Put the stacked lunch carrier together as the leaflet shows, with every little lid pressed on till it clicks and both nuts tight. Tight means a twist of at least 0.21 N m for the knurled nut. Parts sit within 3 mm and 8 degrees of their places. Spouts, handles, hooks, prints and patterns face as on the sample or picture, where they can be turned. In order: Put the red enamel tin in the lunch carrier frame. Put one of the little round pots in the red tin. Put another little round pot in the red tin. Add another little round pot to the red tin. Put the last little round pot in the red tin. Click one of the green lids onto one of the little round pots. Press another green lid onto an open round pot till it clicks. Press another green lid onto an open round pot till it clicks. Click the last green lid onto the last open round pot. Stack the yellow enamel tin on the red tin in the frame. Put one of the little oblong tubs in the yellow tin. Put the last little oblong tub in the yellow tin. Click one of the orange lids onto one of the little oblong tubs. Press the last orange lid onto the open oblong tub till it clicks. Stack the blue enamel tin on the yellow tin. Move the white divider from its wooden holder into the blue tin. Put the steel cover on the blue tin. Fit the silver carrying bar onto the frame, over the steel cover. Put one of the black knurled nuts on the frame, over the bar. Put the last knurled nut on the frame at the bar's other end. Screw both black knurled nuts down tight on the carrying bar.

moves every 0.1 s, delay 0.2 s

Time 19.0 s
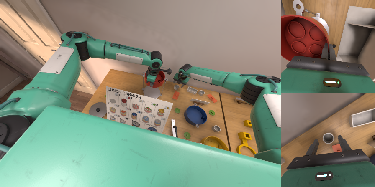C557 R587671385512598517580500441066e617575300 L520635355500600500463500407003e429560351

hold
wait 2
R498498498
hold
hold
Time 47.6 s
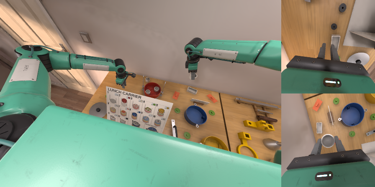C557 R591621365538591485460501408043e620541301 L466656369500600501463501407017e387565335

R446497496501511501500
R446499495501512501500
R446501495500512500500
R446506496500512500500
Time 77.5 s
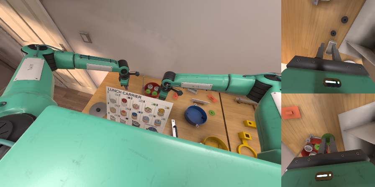C557 R539655342501600500458500409012e620571300 L472656366500600500488500401025e391566338

R475502542500502500500
R481508544500502500500
R487513545501503500500
R492516543501503500500
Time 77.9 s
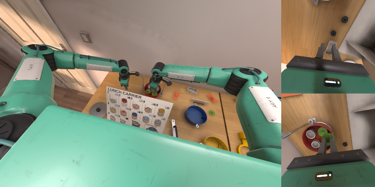C557 R526655360500600500456500410012e603572310 L472656366500600500488500401025e391566338

R496515536501502500500
R498513529501502500500
R500509520
R501506512501501500500
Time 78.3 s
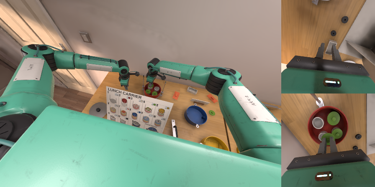C557 R523661377500600499453500412012e588577314 L473656366500600500488500401025e391566337

R502503505
hold
hold
hold
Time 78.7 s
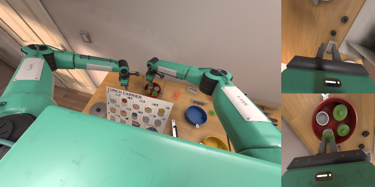C557 R523664382500600500451500413012e581580315 L473656366500600500488500401025e391566337

hold
hold
R502499498 L502499498
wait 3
R501504498
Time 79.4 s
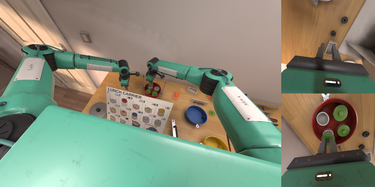C557 R523664382500600500452500413012e582580315 L473656366500600500488500401025e391566338

R501511498
R501515498
R501514499
R500512498
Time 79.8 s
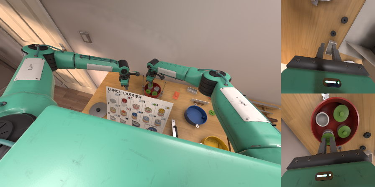C557 R523667382500600500452500413012e581581315 L473656366500600500488500401025e391566338

R500510498
R501508498
R501508499
R501511498
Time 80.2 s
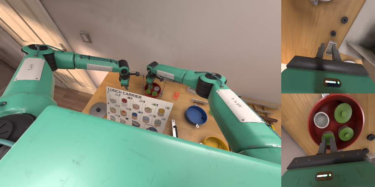C557 R523672382500600500452500413012e579585314 L473656366500600500488500401025e391566338

R501514498
R501514498
R501513498
R501510498 L501500501
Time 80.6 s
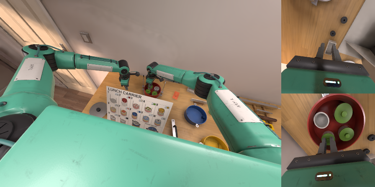C557 R523673384500600501451501413012e578585315 L473656367500600500488500401025e391566339

R501506498
R501503498
R501500498
hold
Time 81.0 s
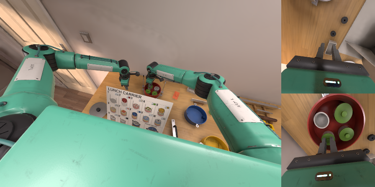C557 R523673383500600500451501413012e578585315 L473656367500600500488500401025e392566339

hold
hold
hold
R501500498500500500513
hold
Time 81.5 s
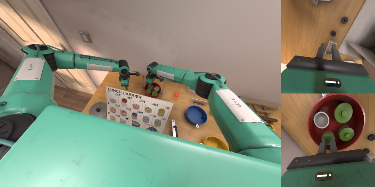C557 R523673382500600501452501413012e579585314 L473656366500600500488500401025e391566338

hold
hold
R501498498
R501491498
R503483499
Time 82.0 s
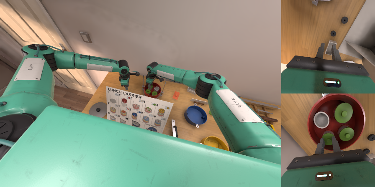C557 R523673382500600501452501413025e579585314 L473656366500600500488500401025e391566338

R513475500
R524470501500501500500
R536471502
R545473503500501500500
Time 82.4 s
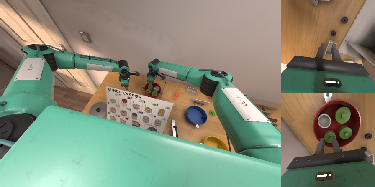C557 R527665383501600501451501413025e583581314 L473656366500600500488500401025e391566338

R551475501500502500500
R551479497
R552484491500501500500e537488486
R552491484500502500500e539490482
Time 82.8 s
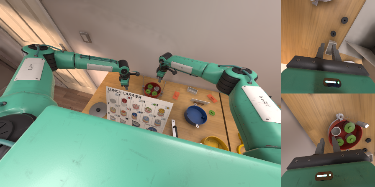C557 R546654384501600501449501414025e597574312 L473656366500600500488500401025e391566338

R550499478
R549506472500502500500
R546510469
R545511468
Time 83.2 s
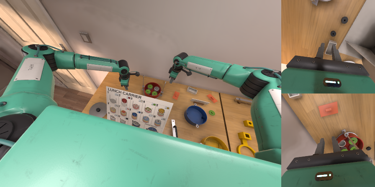C557 R567652377501600501448501415025e615569303 L473656366500600500488500401025e391566338

R544511468499501501500
R543511468499502500500
R544512467500502500500
R543512467
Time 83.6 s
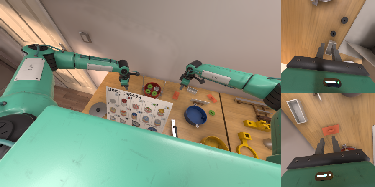C557 R587657363500600501446500416025e632570290 L473656366500600500488500401025e391566338

R544512468500501500500e523499469
R544512468500502500500e521497469
R543511469
R543511468500501500500
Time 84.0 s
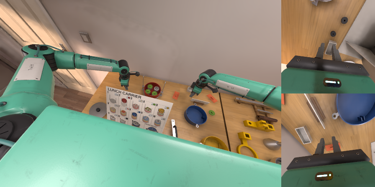C557 R606662350500600501444501417025e644570275 L473656366500600500488500401025e391566338

R543511468500502500500
R543512468
R542511469500501500500
R541511469500501500500
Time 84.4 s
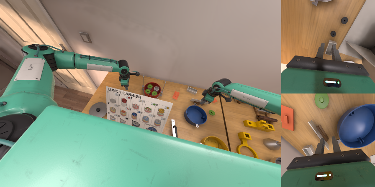C557 R624667336500600501442501418025e652569259 L473656366500600500488500401025e391566338

R535509474500501500500
R528507479500501500513
R520505485
R513503490500501499500
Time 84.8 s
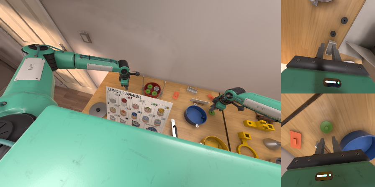C557 R641672325499600501441501419025e657569246 L473656366500600500488500401025e390566338

R506501494
hold
hold
hold
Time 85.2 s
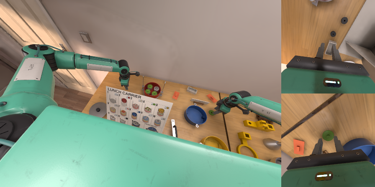C557 R646674321500600501440501420038e658569242 L473656366500600500488500401025e391566338

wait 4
R498498500
R497498501
R498499500
hold
hold
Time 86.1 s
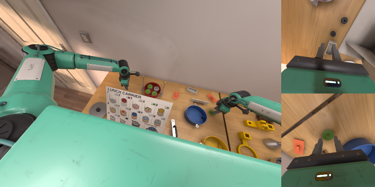C557 R646674321500600501440501420038e658569242 L473656366500600500488500401025e391566338

R499503499e498501508
R500508499e498501508
R500513499
R500515499
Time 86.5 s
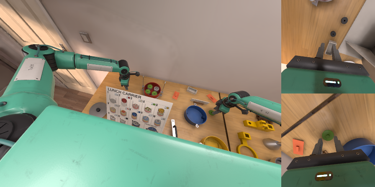C557 R646675321500600501440501420038e657570243 L473656366500600500488500401025e391566338

R499512499
R499508499
R499503499
R499500499
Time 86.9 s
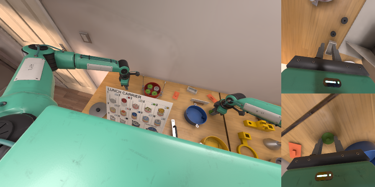C557 R646681321500600501440501420038e657571245 L473656366500600500488500401025e391566338

hold
R500499499500500500462
hold
R499499499
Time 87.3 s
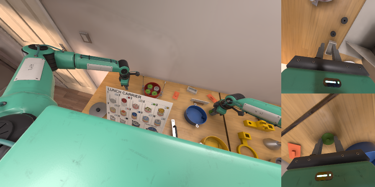C557 R646682321500600501440501420038e656572245 L473656366500600500488500401025e391566338

hold
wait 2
R499498499
R499491499
R498483500
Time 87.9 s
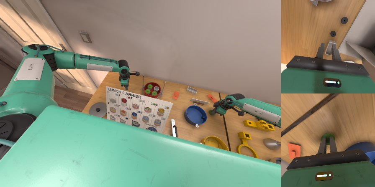C557 R646682321500600501440501420012e656572245 L473656366500600500488500401025e391566338

R491475504
R482469508500501500500
R475463512499502500500
R470459514499502500500
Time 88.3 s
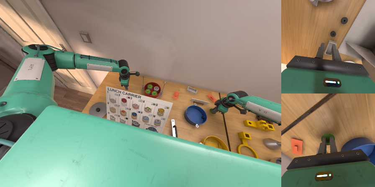C557 R643674323500600501440501420012e657570244 L473656366500600500488500401025e390566338

R468457515500502500500
R468457515500502500500e497487516
R467457515500502500500
R467458516500502500500
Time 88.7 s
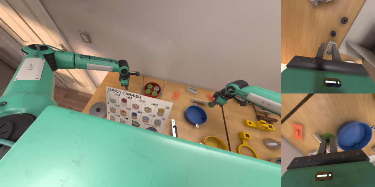C557 R631657329500600501438501422012e657565246 L473656366500600500488500401025e391566338

R468458515500502500500
R468458515500502500500
R466460516500502500500
R464463517500502500500e488486531
